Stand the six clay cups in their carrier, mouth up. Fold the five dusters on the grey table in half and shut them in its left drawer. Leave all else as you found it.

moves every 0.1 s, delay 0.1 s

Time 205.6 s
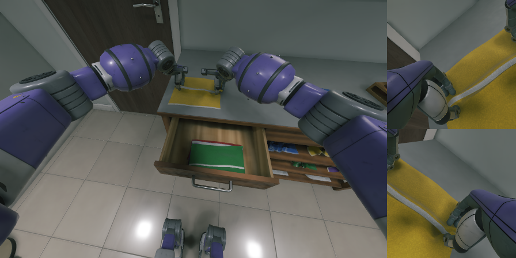C556 R528602376500600501511499599021t516532622i521565624m504571624r487567622e571549290 L483602384501600502477502403027t515469623i521431625m504424625r487429622e427548304 E508556

Rt500486502i500510501m500507501r500509500 Lt500512501m500498500
Rt500486502i500507501 Lt500511501
Rt500487501m500504500 Lt499510501m500498500
Rt500488501i501500500m500503501 Lt499510501
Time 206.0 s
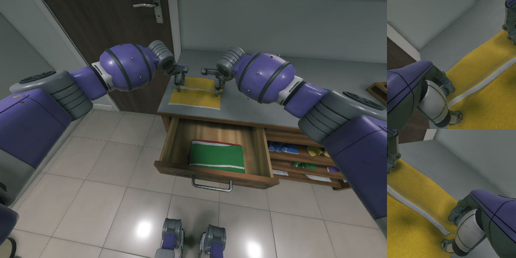C556 R528602376500600501511499599040t515522624i521578625m504577625r487578622e571549290 L483602384501600501477501403040t515479624i521424626m504424625r487423622e427547304 E508556

Rt500488500m500501500 Lt499510500
Ri500499500m500499500 Lt500510500i501498499
Rt500498500i500497500m500497500r500497500 Lt500503500i500502499m500502500r500503500
Rt500506500m500499500r500494500 Lt500495500i500504500m500501500r500506500
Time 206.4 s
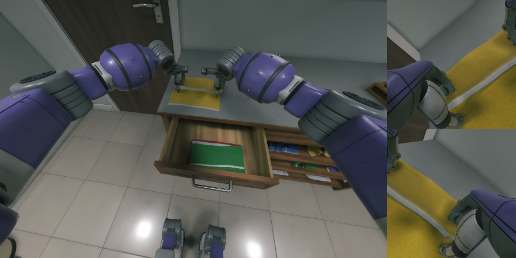C556 R528602376500600501511499599049t515514624i521578626m504579625r487578622e571549290 L483602384500600501477501403046t515484624i521423625m504422625r487422622e427547304 E508556

Rt501519497i499491498m500495499 Lt501483498i500510499m500504499
Rt502531493i499485497m500491498 Lt502472493i500515497m500508498
Rt503532491i499484496m500490498r500498500 Lt503470492i500514497m500509498r500502500
Rt501515496i500491498m500492499r500495500 Lt501486496i500507499r500504500
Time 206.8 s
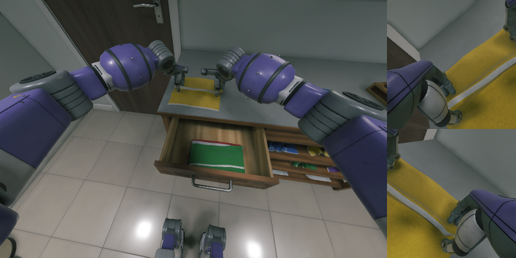C556 R528602376500600501511499599026t516531622i521568624m504574624r487572622e571549291 L483602384500600501477501403026t515470622i521433624m504426624r487428622e427548304 E508556

Rt500499502i500497500r500493500 Lt498522506i500487503m500497502r500497500
R500501499t499492504i500501501r500495500 Li500487503m500498503r500498500
Rt499487504i500506502m500500501r500500499 Lt499518504i500489502
Rt499483504i501510502m500503501r500505500 Lt500509501i500494501
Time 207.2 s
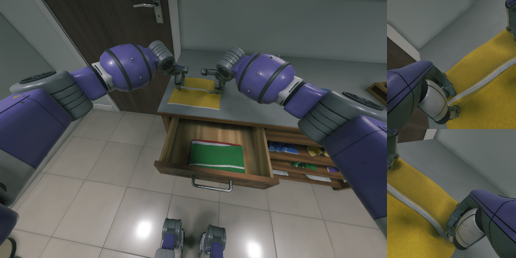C556 R528602376500600501511499599007t517542620i520560623m504568623r487566622e571550290 L483602384500600501477501403027t515471623i521431625m504429625r487428622e427548304 E508556

Rt499484504i501510502m500504502r500506500 Lt500507501i500499500
Rt499485503i501509502 Li500501500
Rt499486502i500507501m500504501 Lt500506501
Rt499487502m500503501 Li500502500m500498501
